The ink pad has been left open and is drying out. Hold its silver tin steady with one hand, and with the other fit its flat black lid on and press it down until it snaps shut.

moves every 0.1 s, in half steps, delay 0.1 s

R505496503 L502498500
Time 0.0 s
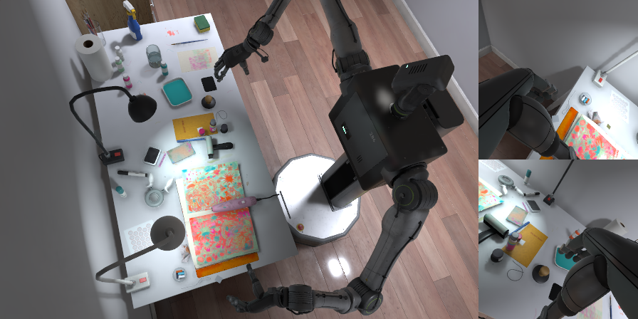C567 R523815482500600500405500470114t518487647i525624648m505625649r485625645l467623622e596720548 L532821259448559562546458578114t518513647i525376648m505376649r485375645l467377622e647822248

Rm500498500
Ri497500500m500477498r500488501l500497501
Ri495500500m500448482r500451492l502474508
Ri494500499m502437454r502431465l507437495
Rm503456450r503444437l509430461
R504496501i498502499m502483466r503476446l506457446
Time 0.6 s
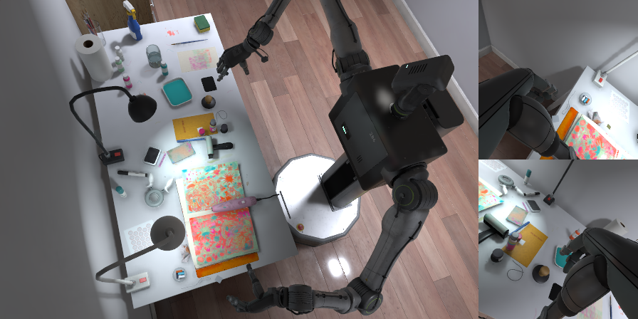C567 R523815482500600500405500470090t518487647i520622649m505569627r485572633l469588630e596720548 L531821258448559562546458578114t518513647i525376648m505376649r485375645l467377622e647822248

Rl501490459
Rm500499493l500501485
Ri499500500m500500495l500501494
R499496504500502502500t500503501i500496500e510532514
R493496504499504502500t500507501i500493500e518592533
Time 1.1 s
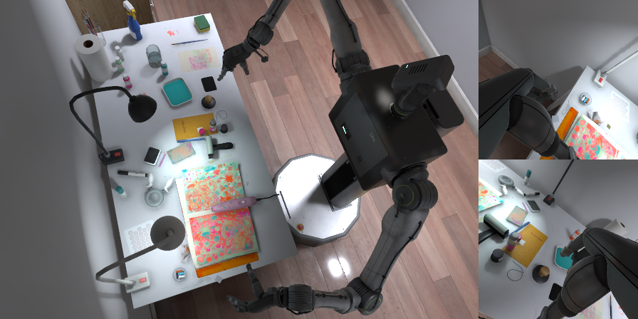C567 R523815482500600500405500470081t518487647i518620649m507552590r488548579l474546573e596720548 L531821259448559562546458578114t518513647i525376648m505376649r485375645l467377622e647822248

R493502496498502500500t500510501i500494500
R493506489498500499500t500510500i500496500
R495508487498500499500t500504500i500496500
R490506486t500504500
R481510482496502501500t500505501i500495501m500500499r500500499l501500499
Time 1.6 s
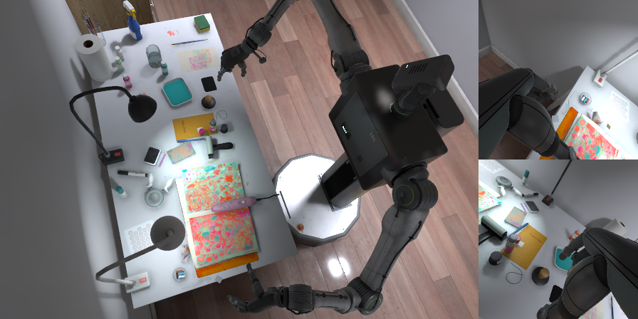C567 R520816481500600499404500471064t518499648i518611649m507552589r488548579l474546572e599744555 L531821259448559562546458578114t518513647i525376648m505376649r485375645l467377622e647822248

R469514475492504500500t499500500i500499500r500499500
R459520469490506500500t500499500r500499500
R450526463488508501500t500505500i500495500m500500499r500500499l500500499
R444530456488510501500t500512501i500488501m500500496r500500496l500500497
R434534448485514499500t500499500i500503500m500500501r500501500l500500501
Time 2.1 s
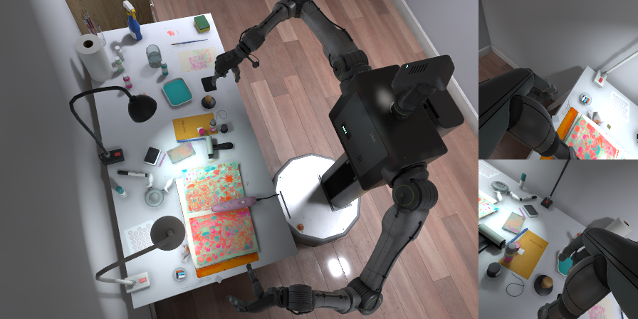C567 R513820475500600493403498474059t518502649i518607649m507552588r488547578l475546571e594774551 L531821259448559562546458578114t518513647i525376648m505376649r485375645l467377622e647822248

R424538440482516500500t500495499r500500502
R416544434478518501500i500508499l500500502
R412546433476518502500
R412546433475520500500
R410546433475520500500
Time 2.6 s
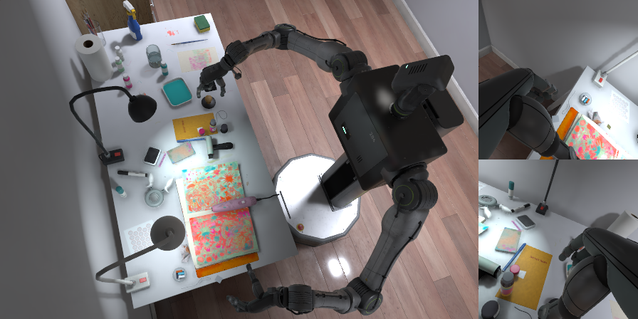C567 R496829461499598478401496486061t518502648i518609649m507552588r488548579l474546571e583807531 L531821258448559562546458578114t518513647i525376648m505376649r485375645l467377622e647822248

R410548433474520502500
R410548433474520502500
R410548433474522502500
R408548436474522502500
R408548436474522502500
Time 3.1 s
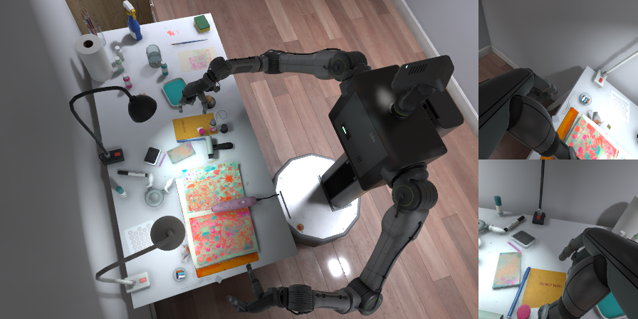C567 R476840445496592460400496501061t518502648i518610649m507552589r488548579l474546571e573824507 L531821258448559562546458578114t518513647i525376648m505376649r485375645l467377622e647822248

R408548436476522502500
R410548435476522504500
R411548437478520503500
R416546442480518503500
R421540447482516502500
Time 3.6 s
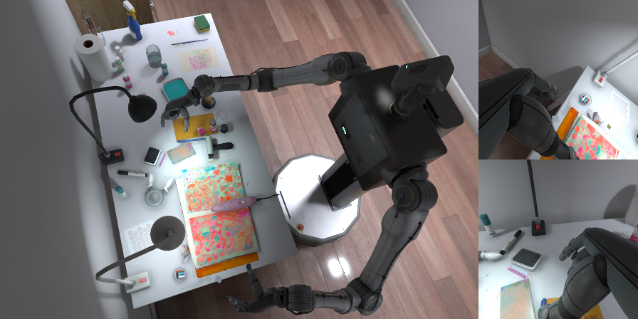C567 R455850430489583444401498516061t518502648i518610649m507552589r488548579l474546571e565830485 L531821258448559562546458578114t518513647i525376648m505376649r485375645l467377622e647822248

R431536455486514501500
R444528462488512503500
R457520475492510502500
R475512490
R490504500
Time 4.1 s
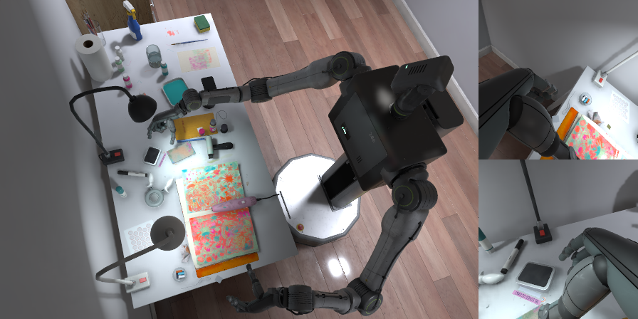C567 R440858418484576437403501525061t518502648i518610649m507552589r488548579l474546571e556827470 L531821258448559562546458578114t518513647i525376648m505376649r485375645l467377622e647822248

hold
R501498504500502502500
hold
hold
R493502489498500500500
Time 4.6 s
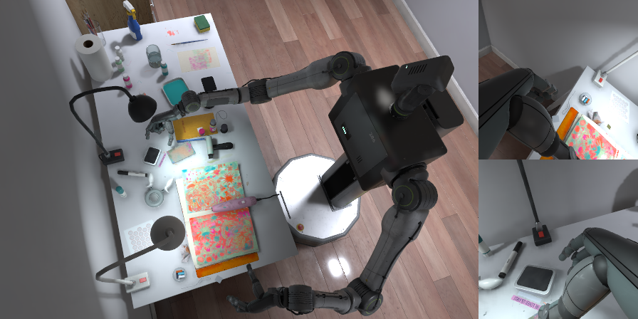C567 R439859418483576437404500526061t518502648i518610649m507552589r488548579l474546571e556827469 L532821258448559562546458578114t518513647i525376648m505376649r485375645l467377622e647822248

R484508477496500501500 L502498501
R473516463494500501500
R469524458494502501500
R471526456495502503500
R476530459497502503500
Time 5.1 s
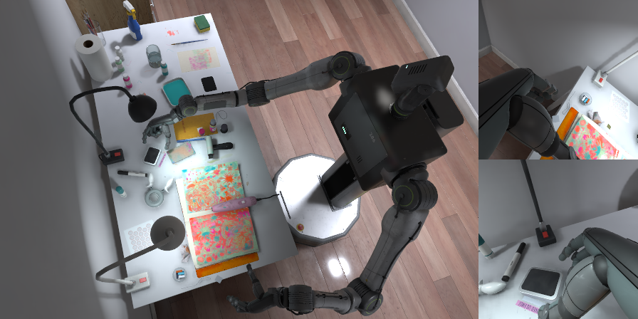C567 R434862411482573434404501526061t518502648i518610649m507552589r488548579l474546571e552824461 L532821258448559562546458578114t518513647i525376648m505376649r485375645l467377622e647822248

R482530467
R490530474498502500500
R495528481
R497522486
R500514492
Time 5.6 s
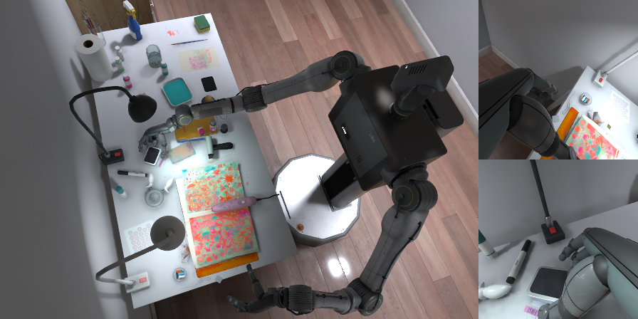C567 R430869404481572433404500527061t518502648i518610649m507552589r488548579l474546571e548821454 L532821258448559562546458578114t518513647i525376648m505376649r485375645l467377622e648822248

hold
hold
R502496501
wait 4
R505494503
hold
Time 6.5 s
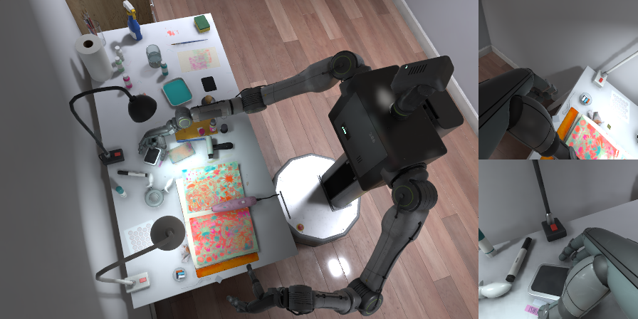C567 R430871403481572433404500527061t518502648i518610649m507552589r488548579l474546571e548820453 L532821258448559562546458578114t518513647i525376648m505376649r485375645l467377622e648822248

hold
hold
hold
R502502500500498500500t500504500i500497500
R501506498t500508500i500493500
R501506496t500510500i500490500
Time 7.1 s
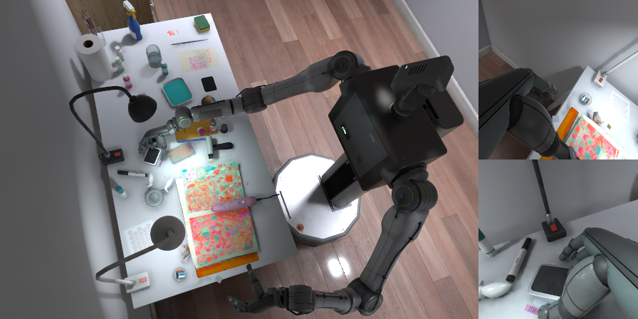C567 R430871404481572433404500527060t518503648i518609649m507552589r488548579l474546571e548821454 L532821258448559562546458578114t518513647i525376648m505376649r485375645l467377622e648822248

Rt500511500i500490500
Rt499511500i499489500
Rt499512499i500488499m500500498r500501498l501501498
Rt501525496i502475496m500500496r500500496l501500497
Rt502536492i504464492l501501497
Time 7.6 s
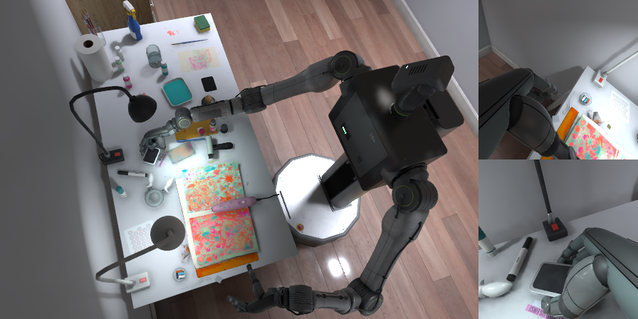C567 R430871403481572433404500527041t519516648i518596649m507552588r488548578l475546571e548820453 L532821258448559562546458578114t518513647i525376648m505376649r485375645l467377622e647822248

Rt501533493i503467493m500500496r500500496l501500497
Rm500500496l501501497
Rt500529494i502470494m500500496r500500497l500501497
Rt500525496i502474496m500500496r500501497l500500497
Rt500521497i502477497m500500496r500501497l500500497
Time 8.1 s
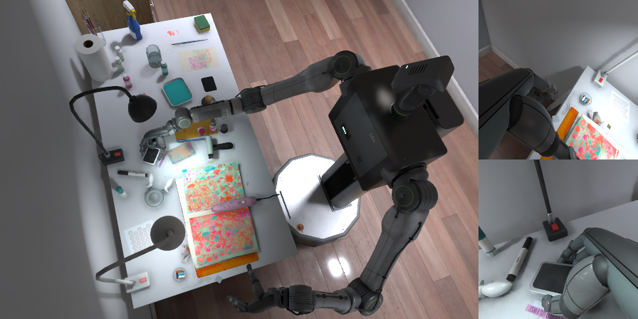C567 R430871403481572433404500527038t519518648i518595649m507552581r489548573l475548565e548820453 L532821258448559562546458578114t518513647i525376648m505376649r485375645l467377622e647822248

Rt500519497i502480497m500500497r500501497l500501497
Rt500517498i501481498m500500497r499501497
R504498501t500516498i501483498m500501497r499501497l500501498
R504484501l500501499
R508468500t500517498r500502498l500501499
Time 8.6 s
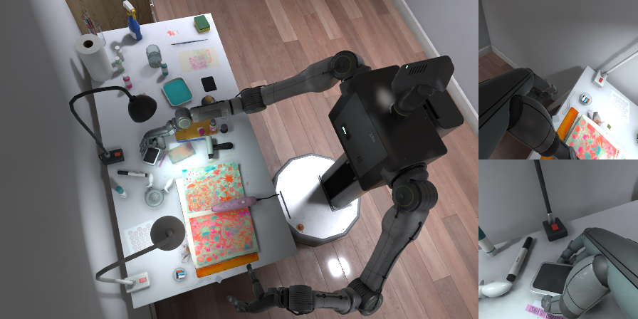C567 R430871403481572433404500527039t519517648i518595649m507553576r488550568l474549561e548820453 L532821258448559562546458578114t518513647i525376648m505376649r485375645l467377622e647822248

R517446496t500518498i501482498
R536438489500498500500
R562442477500494500500
R586452465500488500500
R605468456498484500500
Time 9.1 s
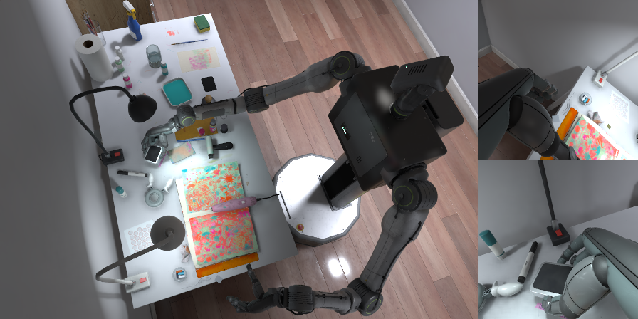C567 R435862401482572433403500526040t518517648i517595649m507553575r488551566l474550560e553825456 L532821258448559562546458578114t518513647i525376648m505376649r485375645l467377622e648822248

R614478452498480500500
R620486450498478500500
R621488448498476499500
R622492450500476498500
R622492450500474498500
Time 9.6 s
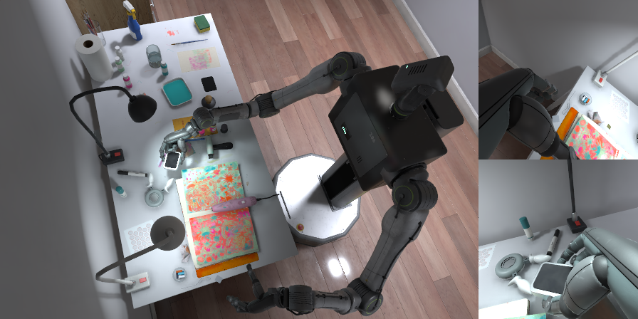C567 R459857391490572432401499513040t518517648i517595649m507553575r488551566l474550560e568838458 L532821258448559562546458578114t518513647i525376648m505376649r485375645l467377622e647822248

R623492456500474500500
R624494460498474500500
R625496465498474499500
R627498473498472499500
R629500481498472499500
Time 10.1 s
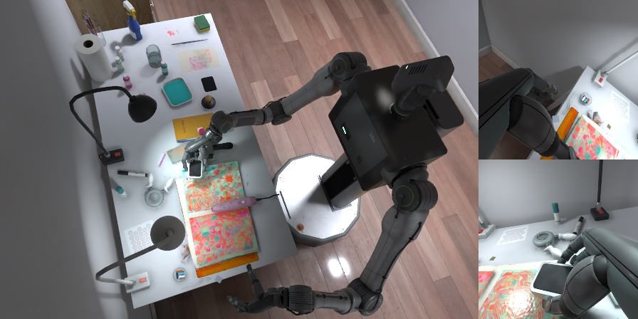C567 R489856381503572431400500494040t518517648i517595649m507553575r488551566l474550560e587850454 L532821258448559562546458578114t518513647i525376648m505376649r485375645l467377622e647822248

R629504489500472498500
R628506494500474498500
R625506497500476498500
R621506497498476499500
R615506499498478499500
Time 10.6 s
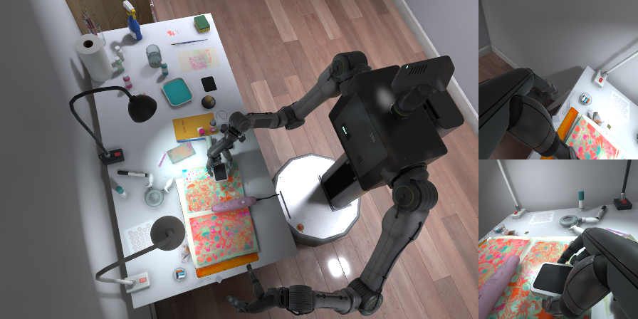C567 R517857379516573433403500477040t518517648i517595649m507553575r488551566l474550560e606856453 L532821258448559562546458578114t518513647i525376648m505376649r485375645l467377622e647822248

R607506501498480500500
R599508501500484500500
R591510501500486498500
R584514500500486498500
R574520501
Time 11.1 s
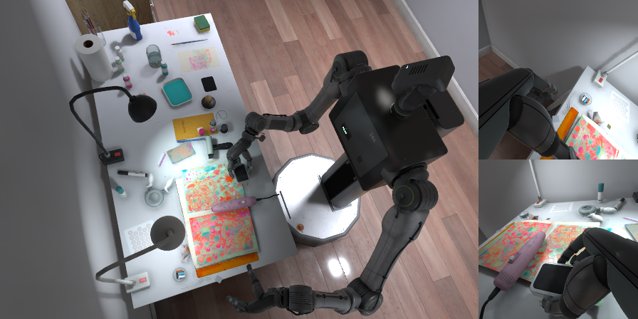C567 R538858379523572435406500466040t518517648i517595649m507553575r488551566l474550560e620859450 L532821258448559562546458578114t518513647i525376648m505376649r485375645l467377622e647822248

R564526501
R549534500
R535538502
R521540501
R509538502
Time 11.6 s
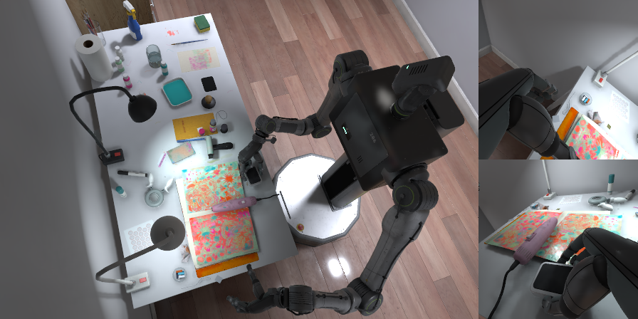C567 R551864378526572436407500462040t518517648i517595649m507553575r488551566l474550560e635859446 L532821258448559562546458578114t518513647i525376648m505376649r485375645l467377622e647822248

R503532503
R500522502
R500514502
hold
hold
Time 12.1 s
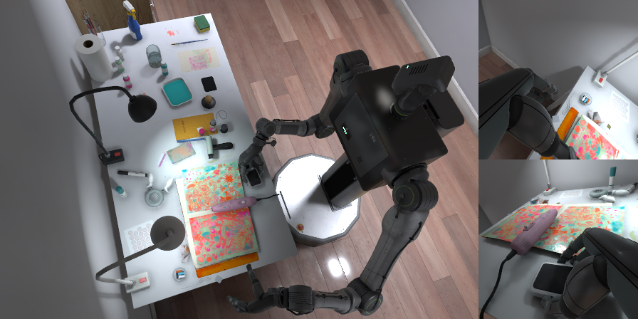C567 R552871378526572436408500462040t518517648i517595649m507553575r488551566l474550560e639859446 L532821258448559562546458578114t518513647i525376648m505376649r485375645l467377622e647822248

hold
hold
R502502501 Li499500500m500508500r500502500
Li497500500m500531494r500523500l501509504
Li494500500m501559471r501561484l504542506
Li494500500m502559446r503571448l508571483
